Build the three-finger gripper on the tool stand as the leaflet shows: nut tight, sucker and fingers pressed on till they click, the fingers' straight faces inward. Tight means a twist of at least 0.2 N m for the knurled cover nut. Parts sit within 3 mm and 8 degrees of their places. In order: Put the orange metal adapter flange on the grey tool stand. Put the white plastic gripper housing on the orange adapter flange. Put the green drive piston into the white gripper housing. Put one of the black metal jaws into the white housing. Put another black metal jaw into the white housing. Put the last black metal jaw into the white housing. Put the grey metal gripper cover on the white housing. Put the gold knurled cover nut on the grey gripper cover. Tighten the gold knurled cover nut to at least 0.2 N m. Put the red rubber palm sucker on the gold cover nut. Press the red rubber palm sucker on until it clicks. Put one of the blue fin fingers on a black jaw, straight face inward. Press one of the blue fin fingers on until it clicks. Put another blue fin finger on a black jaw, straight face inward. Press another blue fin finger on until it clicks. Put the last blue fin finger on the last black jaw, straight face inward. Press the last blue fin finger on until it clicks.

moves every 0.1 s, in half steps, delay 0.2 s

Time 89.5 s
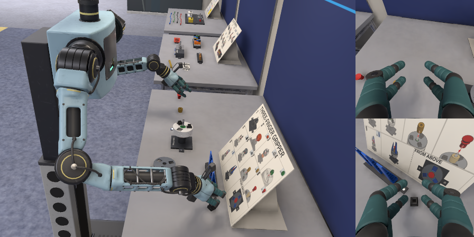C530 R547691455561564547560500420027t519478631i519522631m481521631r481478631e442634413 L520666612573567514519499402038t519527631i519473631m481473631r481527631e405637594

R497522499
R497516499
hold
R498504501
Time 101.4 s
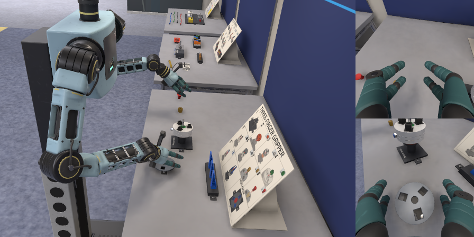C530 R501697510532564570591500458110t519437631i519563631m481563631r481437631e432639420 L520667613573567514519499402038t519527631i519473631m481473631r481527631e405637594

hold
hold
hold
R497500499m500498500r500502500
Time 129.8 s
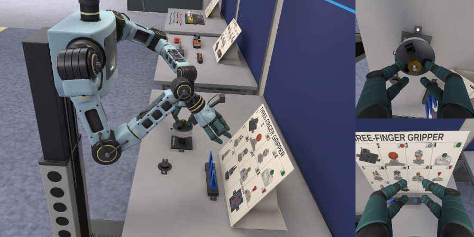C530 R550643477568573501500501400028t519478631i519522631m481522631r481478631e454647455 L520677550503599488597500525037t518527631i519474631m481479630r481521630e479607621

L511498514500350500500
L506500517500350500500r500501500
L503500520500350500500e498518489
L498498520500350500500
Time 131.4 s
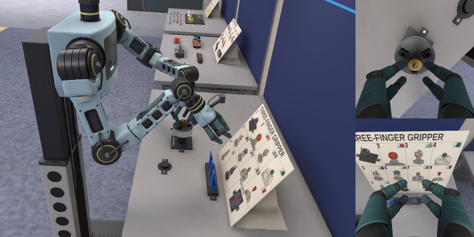C530 R550643477568573501500501400028t519478631i519522631m481522631r481478631e454647455 L516676558492599509420499441036t518526631i519474631m481475631r481525631e472625613

L492500479502354499500e483520487
L496502479501358502500e479524485
L500502481501376502500
L500504486500402500500
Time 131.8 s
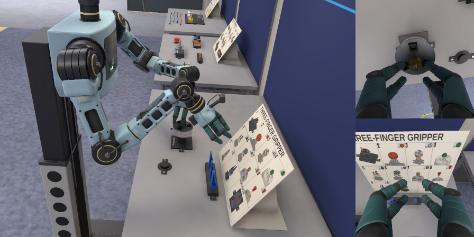C530 R550643477568573501500501400028t519478631i519522631m481522631r481478631e454647455 L514676555488599500494500400036t518526631i519474631m481475631r481525631e469630610

L499502491500436500500
L499500494500466500500
hold
hold
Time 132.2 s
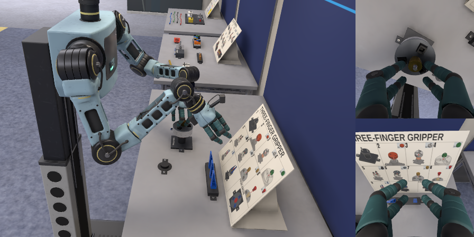C530 R550643477568573501500501400028t519478631i519522631m481522631r481478631e454647455 L515677552489599494547500411036t518526631i519474631m481475631r481525631e465634607

hold
hold
L497500499502502499500t500495500i500505500m500505500r500496500
L496498498501504497500
L497498499501508497500t500495500i500505500m500505500r500496500
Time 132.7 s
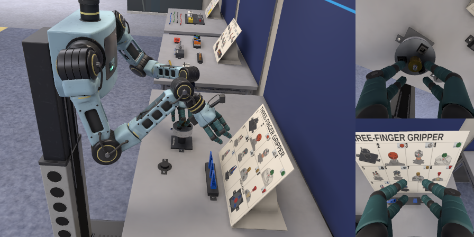C530 R550643477568573501500501400028t519478631i519522631m481522631r481478631e454647455 L515677552489599494549500413036t518526631i519474631m481475631r481525631e465634606

L496498500500516500500t500495500i500505500m500505500r500496500
L496500505500536500500t500495500i500505500m500504500r500496500
L495500508500564500500t500499500i500501500m500502500r500499500
L497500514502598499500t500492497i500513495m500513495r500488496
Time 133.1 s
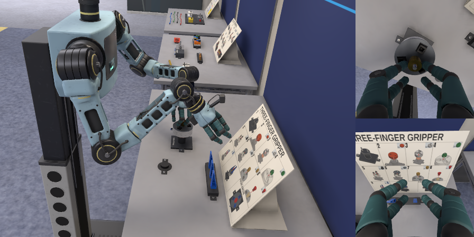C530 R550643477568573501500501400028t519478631i519522631m481522631r481478631e454647455 L514677552489599495544500410024t518520631i519480631m481481631r481520631e465634607

L497500518502624499500t500485493i500524489m500522489r500478490
L501500521500640500500t500484493i500526488m500523489r500478490
L505498520501646502500i500524490m500514494r500486494e534460524
L509498518501650502500t500487495i500522491m500507497r500493497
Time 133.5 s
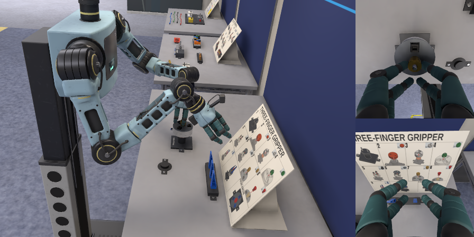C530 R550643477568573501500501400028t519478631i519522631m481522631r481478631e454647455 L514677555489599502488501401021t518518630i519481630m481494626r481507626e468631609

L512498516501650502500t500488496i500520492m500506498r500494498
L516498511500650500500i500519493m500505498r500495498
L519498507500650500500t500489497i500518494m500504499r500496499
L518498503500650500500t500490497i500517494m500503499
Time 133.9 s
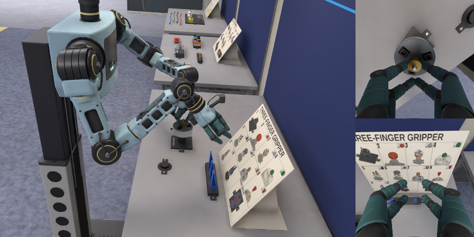C530 R550643477568573501500501400028t519478631i519522631m481522631r481478631e454648455 L516677558494599511416501446021t518518630i519481631m481495626r481507627e473624613

L520498497500650500500i500516494m500502499r500497499
L519498493501650502500t500491497i500515495m500501499r500498499e515464517
L517498489501650502500t500492498i500514496r500499500e514466515
L514498484500650500500i500513496m500499500r500501500e512466516
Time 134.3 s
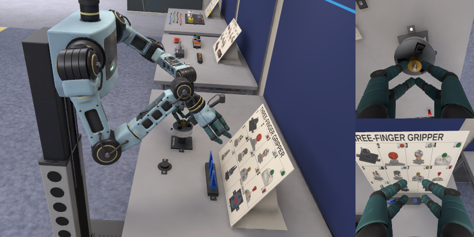C530 R550643477568573501500501400028t519478631i519522631m481522631r481478631e454648455 L520677558504599512405501530021t518518630i519481631m481494627r481507627e476619616

L510498482500650500500
L506500480500650500500t500493498i500512496r500501500
L501500478500650500500i500511496m500499501
L496500479500650500500r500501501
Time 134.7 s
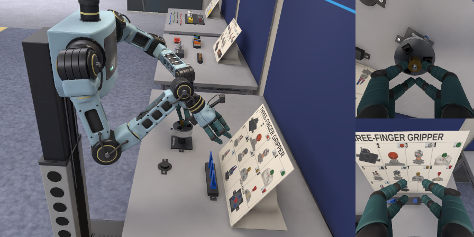C530 R550643477568573501500501400028t519478631i519522631m481522631r481478631e454647455 L523677556511599505462500593022t518519631i519481631m481493627r481509627e478613618

L492500479500650500500i500510497m500499501
L488500481502650499500r500501501
L485498483500650500500t500494498m500499500r500501500
L480500487500650500500i500510497r500501500
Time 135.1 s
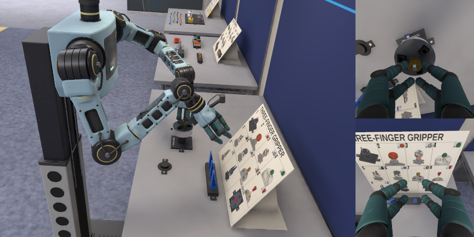C530 R550643477568573501500501400028t519478631i519522631m481522631r481478631e454647455 L522677552511599494547500588022t518519631i519481631m481492628r481509628e479610620

L478500490500650500500i500509497m500499500e514476500
L476500496500650500500i500510497
L477500500500646500500t500493498i500511496m500501500r500499500
L480498503500624500500t500492498i500512496m500502499r500498499
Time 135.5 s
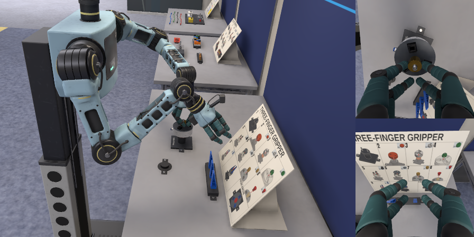C530 R550643477568573501500501400028t519478631i519522631m481522631r481478631e454647455 L519677550503599488598500520022t518519631i519481631m481491628r481510628e480606621

L486498504500596500500m500503499r500497499
L490498504500564500500m500502499r500498499
L492500503500542500500m500501500r500499500
hold
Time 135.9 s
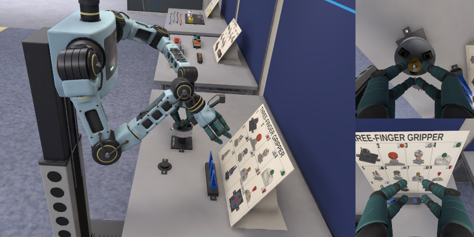C530 R550643477568573501500501400028t519478631i519522631m481522631r481478631e454647455 L516677550494599490588500453022t518519631i519481631m481493627r481509628e482604620

Lt500493498i500510497m500499501r500501501
Lt500494498m500498501r500502501
Li500509497
Lm500498500r500502500
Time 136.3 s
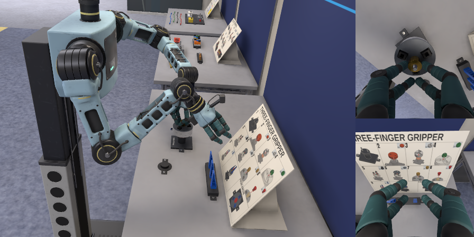C530 R550643477568573501500501400028t519478631i519522631m481522631r481478631e454647455 L516677551493599490581500441022t518519631i519481631m481492628r481510628e483603620

Li500508497m500498500r500502500
Li500509497m500499500r500501500
Lt500493498i500511497m500501500r500499500
Lt500491498i501513496m500504499r500496499
Lt500491497i501514495m500505498r500496498
Lm500503499
Lt500492498i501512496m500500499r500500499
Lt500493498i501510497m500498501r500502501
Li501510497
Li501510497
L497500499500498500500t500497499i500505498
L497500499500492500500t500500501i500501500m500501499r500499499
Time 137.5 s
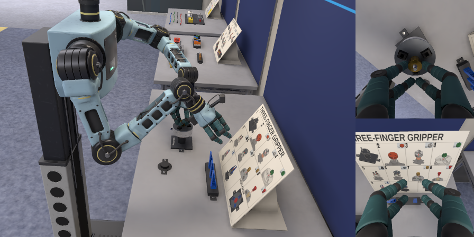C530 R550643477568573501500501400028t519478631i519522631m481522631r481478631e454647455 L516677551493599490581500441022t518519631i519481631m481492628r481510628e483603620

L501500497500476500500t500502500i500498500m500499499r500501499
L505500497500452500500t500504500i500496500m500496500r500504500
L510498496500420500500t500506500i500493500m500488502r500510502
L514496496500388500500t500506500m500486503r500512503
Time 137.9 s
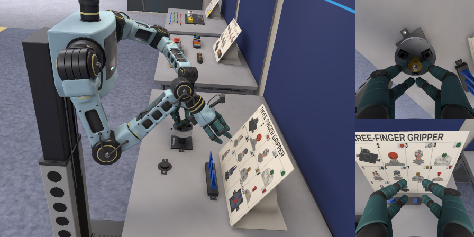C530 R550643477568573501500501400028t519478631i519522631m481522631r481478631e454647455 L516677550494599490585500448025t518521632i519480631m481492627r481510627e482603620

L517494497499366498500t500502500i500497500m500487503r500511503
L517496501499354498500i500499500m500491502r500508502e490510504
L518496506499350498500r500505501
L517496508500350500500
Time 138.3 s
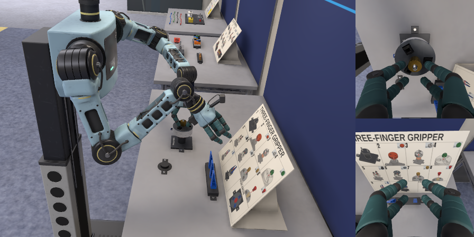C530 R550643477568573501500501400028t519478631i519522631m481522631r481478631e454647455 L519677550501599488600500510036t518526631i519475631m481479630r481521630e481605621

L515498512500350500500m500498500r500502500
L510500515500350500500
L504500518499350498500
L501498521499350498500
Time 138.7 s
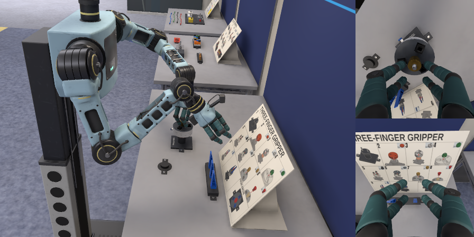C530 R550643477568573501500501400028t519478631i519522631m481522631r481478631e454648455 L522677552510599494556500583035t518526631i519475631m481475631r481525631e479608621

L498498520499350498500
L493498519500350500500e498522485
L487500517500350500500e498522485
L483500515500350500500
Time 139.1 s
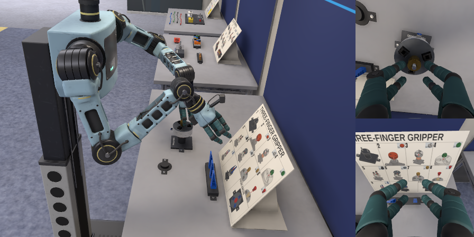C530 R550643477568573501500501400028t519478631i519522631m481522631r481478631e454648455 L523676556512599503472500596035t518526631i519475631m481474631r481525631e478612619

L481498512500350500500
L479498508500350500500
L478498502502350499500
L476500499502350499500
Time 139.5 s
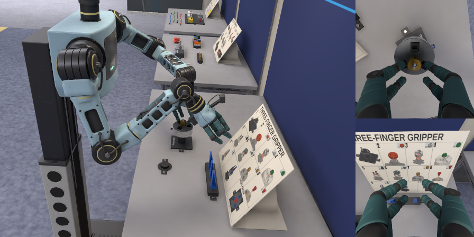C530 R550643477568573501500501400028t519478631i519522631m481522631r481478631e454647455 L520676558505599511408500539035t518526631i519475631m481474631r481525631e477616617

L477500493502350499500e485530483
L478500490500350500500
L482498486500350500500
L485498483500350500500
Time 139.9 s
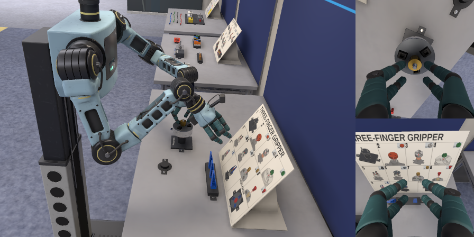C530 R550643477568573501500501400028t519478631i519522631m481522631r481478631e454647455 L516676558495599511411500454035t518526631i519475631m481474631r481525631e474622614

L488500481502350499500
L493502478502350499500e473536479
L496504479500364500500e474532481
L499504484500390500500
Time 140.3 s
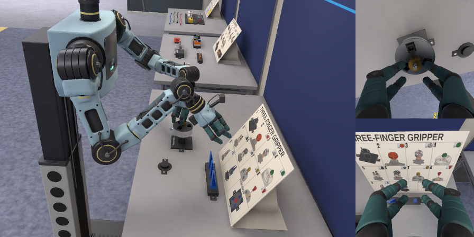C530 R550643477568573501500501400028t519478631i519522631m481522631r481478631e454647455 L514676555488599503479500402035t518526631i519475631m481474631r481525631e470627611

L500502488500426500500
L499502494502460499500
L498500497
hold
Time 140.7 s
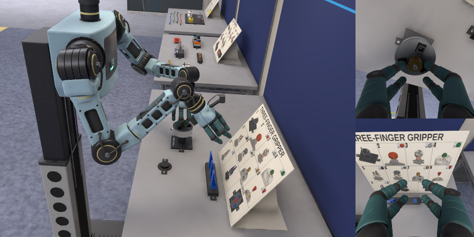C530 R550643477568573501500501400028t519478631i519522631m481522631r481478631e454647455 L514677553489599495539500408035t518526631i519475631m481474631r481525631e466632608

L499498498500498500500
hold
hold
hold
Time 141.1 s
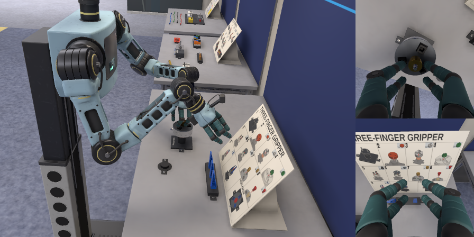C530 R550643477568573501500501400028t519478631i519522631m481522631r481478631e454647455 L514677552489599495543500410035t518526631i519475631m481474631r481525631e466633608

Lt500494500i500505500m500504500r500495500
L497496499499502498500
L497496499499506498500t500494500i500505500m500504500
L498498501500514500500t500496500i500505500m500504500r500495500
L496498505500538500500t500499499i500504500m500504500r500496500
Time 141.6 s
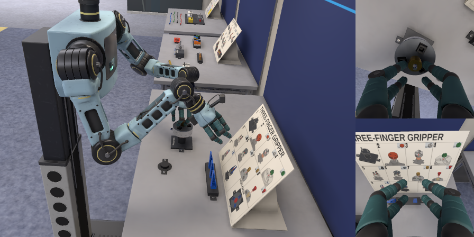C530 R550643477568573501500501400028t519478631i519522631m481522631r481478631e454647455 L514677552489599495543500410027t518521631i519478631m481477631r481522631e466633608

L495500508500564500500i500501500m500504500
L497500514500598500500t500492498i500510497m500508498r500492498
L499500517500624500500t500486496i500519493m500516494r500484494
L503498520502640499500t500483494i500526489m500521491r500479490
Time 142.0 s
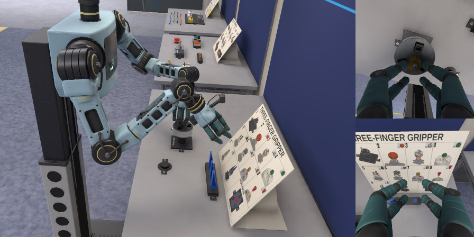C530 R550643477568573501500501400028t519478631i519522631m481522631r481478631e454647455 L514677553488599498519500402025t518520631i519479632m481481631r481518631e467632609

L505498520500648500500t500485494i500522490m500514493r500486493e530460521
L511498517500650500500t500487496i500520492m500505498r500495498e530460521
L514498515500650500500t500490497i500516494m500500501r500500501e526460519
L516498511500650500500t500492497i500513495m500498501r500502501e522464517
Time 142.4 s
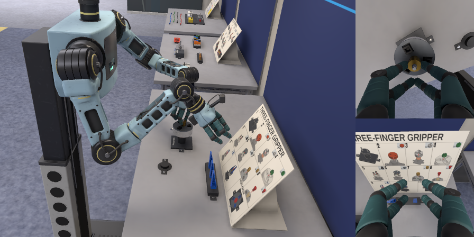C530 R550643477568573501500501400028t519478631i519522631m481522631r481478631e454647455 L515677557491599507442500419020t518517631i519481631m481494626r481505626e471626612

L519498507502650499500t500493498i500511496m500496501r500503501e519466516
L520498502502650499500t500494499i500509498m500495502r500505502e518468514
L520498497502650499500t500495499i500508498m500495502r500505502
L518498491501650502500
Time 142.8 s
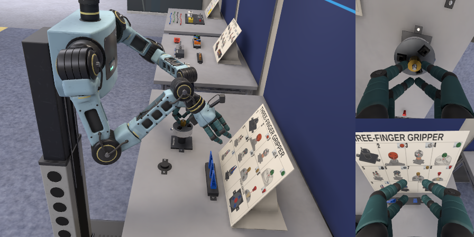C530 R550643477568573501500501400028t519478631i519522631m481522631r481478631e454647455 L518677559500599512400501493021t519518631i519481631m481491628r481508627e475620615

L516500488501650502500m500497501r500503501
L514500484500650500500t500495499i500507498m500497501r500503501
L509500480500650500500t500496499i500506498
L503498479500650500500
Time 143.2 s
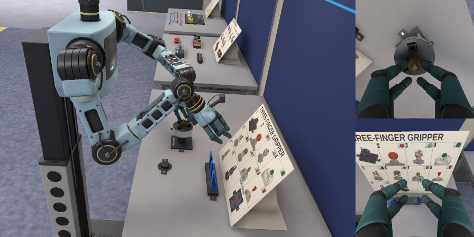C530 R550643477568573501500501400028t519478631i519522631m481522631r481478631e454647455 L522677557509599509431500572022t519518631i519481632m481487629r481512629e477615617

L501500478500650500500e509472511
L496498479500650500500e509470511
L492500479500650500500t500495499i500507498
L486498481500650500500
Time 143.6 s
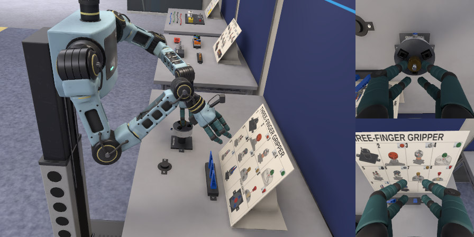C530 R550643477568573501500501400028t519478631i519522631m481522631r481478631e454647455 L523677554512599499512500599022t519518631i519480632m481485630r481514630e478611620

L482500483500650500500m500501500r500499500
L480500487499650498500
L479500492499650498500m500500499r500500499
L476500496500650500500t500496499i500506498m500499500r500501500
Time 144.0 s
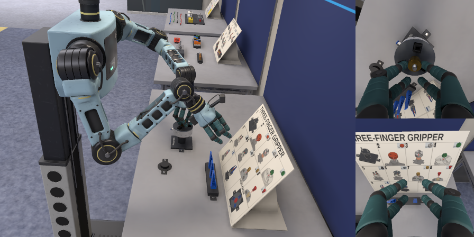C530 R550643477568573501500501400028t519478631i519522631m481522631r481478631e454647455 L521677551507599490584500554022t519519632i519480631m481485630r481514630e480607621

L477500500502646499500i501505498m500498500r500502500
L479500504500628500500
L483500506500606500500t500495498i501507498m500501500r500499500e513486494
L487498506500578500500t500494498i501509497m500502499r500498499e511486495
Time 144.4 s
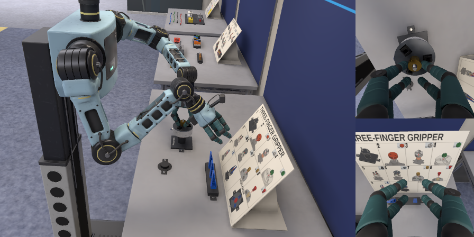C530 R550643477568573501500501400028t519478631i519522631m481522631r481478631e454647455 L517677550497599489596499471022t519519632i519480631m481484630r481514630e481604621

L490498504500554500500t500493498i501510497m500504499r500496499
L494498501500530500500t500492498i501511497m500505499r500495499
L496500500500514500500m500504499r500496499
Li501511496
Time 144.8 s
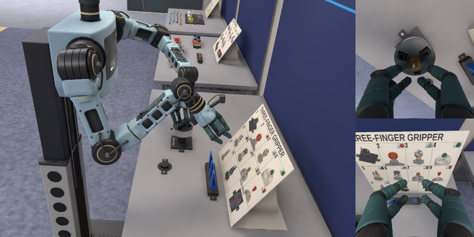C530 R550643477568573501500501400028t519478631i519522631m481522631r481478631e454647455 L516677551492599491574500432022t519519631i519481631m481486629r481513629e483602620

Lt499493498i501510497m500499500r500501500
Lt499494499i501508498m500497501r500503501
Lt499495499i501506498m500496501r500504501
L497498499500496500500t500497499i501503499m500499500r500501500
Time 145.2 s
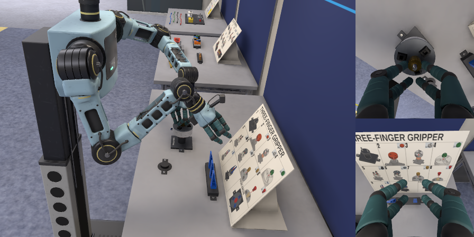C530 R550643477568573501500501400028t519478631i519522631m481522631r481478631e454647455 L515677551492599491571499430022t519519631i519481631m481489629r481510628e483602620

L499498498500492500500t501500500i500501500m500502500r500498500
L501500497500476500500t501502500i500498500m500500499r500500499
L504500495500452500500t500504500i500496500m500498500r500502500
L507498493500420500500t500507500i500492500m500491501r500510501
